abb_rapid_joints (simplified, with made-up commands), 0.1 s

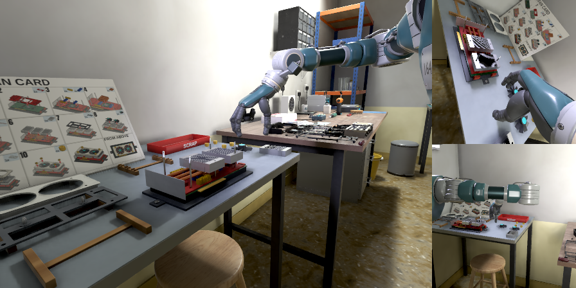R joints 74 87 -82 126 80 -48 8, 435 -256 96, 0 -1 -100, 84 54 0, 64, tips 15 8 125, 23 87 126, 6 87 125, -10 40 66, -21 39 59. Torso joints 593. Base. Camera 202 399 213, 47 -86 -22, -88 -47 -3
MoveAbsJ [73.9,87.4,-81.5,126.1,79.6,-48.0,7.9], v10, fine, tool0;
g_MoveTo 64.5;
Set_thumb [15.2,7.7,124.7];
Set_index [23.4,87.2,125.8];
Set_middle [6.4,87.2,125.2];
Set_ring [-9.7,40.1,65.9];
Set_little [-21.2,38.9,59.2];
Set_torso [593.1];
Set_base [0.0,0.0,0.0];

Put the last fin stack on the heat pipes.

MoveAbsJ [72.6,90.5,-81.8,120.3,95.7,-46.4,-18.2], v300, fine, tool0;
g_MoveTo 65.6;
Set_thumb [15.3,6.6,124.7];
Set_index [23.5,86.7,125.8];
Set_middle [6.4,87.7,125.2];
Set_ring [-9.7,40.2,65.5];
Set_little [-21.1,38.9,60.0];
Set_base [-0.1,0.0,0.0];
